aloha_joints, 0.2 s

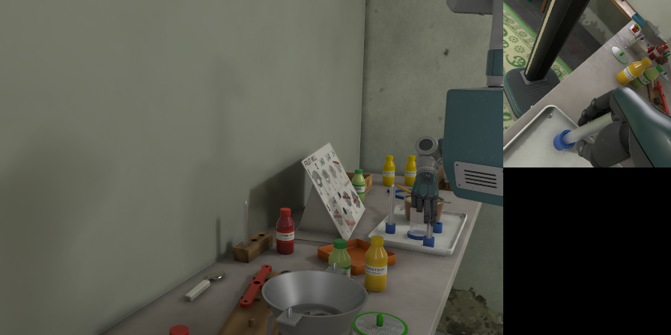R joints 36 73 -51 103 110 -86 -100, 362 -288 85, -1 0 -100, -52 85 0, 12, tips 12 31 123, 24 62 125, 6 55 122, -10 43 56, -22 42 51. Torso joints 732. Base. Camera -404 1025 540, 76 -62 -20, -63 -77 -1
[0.633, 1.274, -0.885, 1.792, 1.927, -1.502, -1.748, 0.12, 0.012, 0.031, 0.123, 0.024, 0.062, 0.125, 0.006, 0.055, 0.122, -0.010, 0.043, 0.056, -0.022, 0.042, 0.051, 0.732, 0.000, 0.000, 0.000]

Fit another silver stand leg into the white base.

[0.644, 1.291, -0.873, 1.815, 1.941, -1.519, -1.729, 0.33, 0.014, 0.023, 0.123, 0.024, 0.071, 0.125, 0.006, 0.072, 0.124, -0.010, 0.042, 0.060, -0.021, 0.040, 0.054, 0.732, 0.000, 0.000, 0.000]
